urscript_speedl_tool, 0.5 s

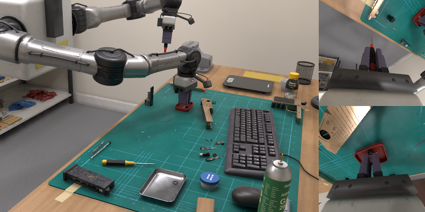R 123 521 1319, 0 100 0, -55 0 -84, 8. L 49 350 1589, -6 99 -16, 0 -16 -99, 14. Base. Camera 554, 2 38 92, 100 -5 0

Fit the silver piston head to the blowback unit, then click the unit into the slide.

speedl(in_tool([0.000, 0.001, 0.018, 0.00, 0.00, 0.00]), a=5) # right
rq_move(230) # right
speedl(in_tool([0.000, 0.000, 0.000, 0.00, 0.00, 0.00]), a=5) # left
rq_move(255) # left
set_base([0.000, 0.000, 0.000])
